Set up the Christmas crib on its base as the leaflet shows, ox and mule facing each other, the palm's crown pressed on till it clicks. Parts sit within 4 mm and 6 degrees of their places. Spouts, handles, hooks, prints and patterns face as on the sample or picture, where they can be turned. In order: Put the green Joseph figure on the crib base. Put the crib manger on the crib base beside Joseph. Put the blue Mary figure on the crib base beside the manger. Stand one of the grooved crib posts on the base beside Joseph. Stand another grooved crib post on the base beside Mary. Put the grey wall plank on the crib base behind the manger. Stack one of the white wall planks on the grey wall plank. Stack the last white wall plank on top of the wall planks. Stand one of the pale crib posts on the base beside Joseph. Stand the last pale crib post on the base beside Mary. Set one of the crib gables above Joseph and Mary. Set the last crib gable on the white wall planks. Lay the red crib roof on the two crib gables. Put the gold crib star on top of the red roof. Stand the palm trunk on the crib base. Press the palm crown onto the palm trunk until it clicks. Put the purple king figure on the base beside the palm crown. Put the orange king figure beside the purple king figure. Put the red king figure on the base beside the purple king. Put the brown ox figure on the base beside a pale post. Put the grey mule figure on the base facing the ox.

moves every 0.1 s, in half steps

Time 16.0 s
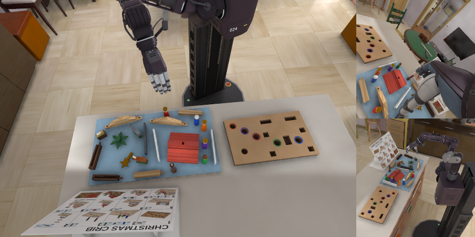C562 R479632362500600500541500409081t513490603i518589604m503590605r489590602l476588586e449596445

R503500500
R503506500
R503518500e500520500
R502534499e499538498
R502540499e499546498
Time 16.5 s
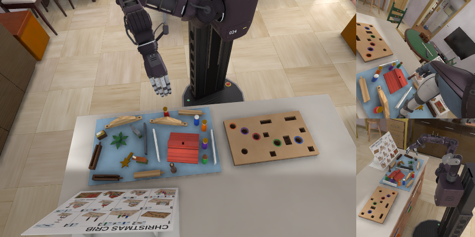C562 R479637362500600500541500409081t513490603i518589604m503590605r489590602l476588586e448599445

R502534499e500538500
R503520500e500524500
hold
hold
hold
hold
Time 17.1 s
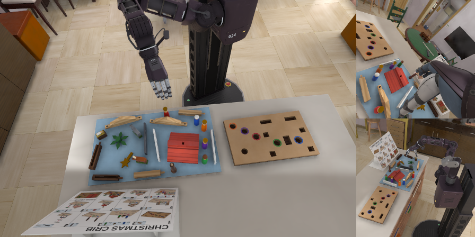C562 R479641362500600500541500409081t513490603i518589604m503590605r489590602l476588586e448604445

hold
Rr500497501
Ri501500500m501500500r500480500l501490505
Ri502500500r501451484l504464503
Rm502500500r502449462l506447484
Rr502467457l505457462
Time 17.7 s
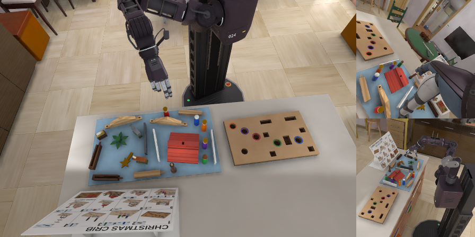C562 R479641362500600500541500409081t513490603i520589604m505590605r491537578l481541582e448604445

Rr501490471l502481462
hold
Rl500501493
R506504495t500508501i500490501m500492500r500500496
R519518479t500512501i500485501m500488500
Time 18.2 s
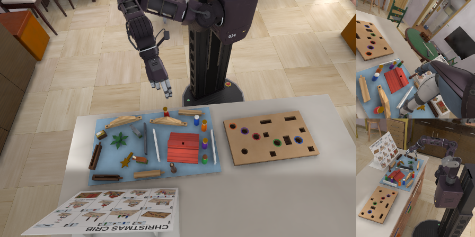C562 R480641361500600500541500409078t513493604i520583605m505585605r491533557l482533551e448604445

R534532460t500514501i500487501m500488500
R548548438t500512500i500489500m500488500
R555558428t500512500i500489500m500488500
R558562425t500512500i500490500m500488500
R556558426t500505500i500496500m500495500
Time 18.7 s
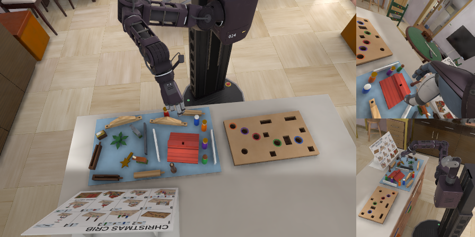C562 R491653347500600501541501409044t513511605i520566606m505568605r491533556l482533551e450609426

R549550437t500504500i500497500m500495500e512554419
R541542449t500500499m500499500e513550436
R535536454498502501500t501513497i500492498m500493498r500500499l500500499e517532445
R535540451t500504499i500497499m500497499r500501500e531488446
R541544446t501518496i499491498m500490497r500501498l500500498e547454444
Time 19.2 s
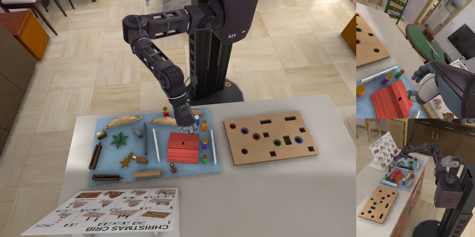C562 R502666331499600501540501408027t513521603i520559604m505561604r491534555l482533550e455617409

R548546441t499495502i500503501m500502501r500500501l501500500e561452435
R551554436r500500501
R553562432t499490502i501506501m500505502l500500501
R551568436
R541566449
